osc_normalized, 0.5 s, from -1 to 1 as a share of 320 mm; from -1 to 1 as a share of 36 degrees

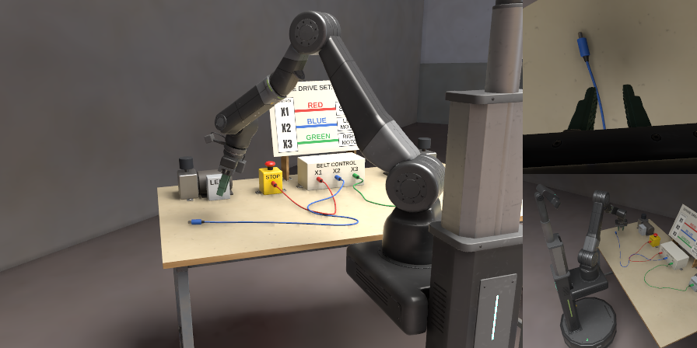R 523 388 102, 14 31 -94, 92 -38 1, 30. Base. Camera -822 598 509, 94 -24 -26, -25 -97 -3

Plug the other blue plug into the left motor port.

[-0.053, 0.154, -0.055, -0.004, 0.002, 0.192, 0.45, 0.000, 0.000, 0.000]
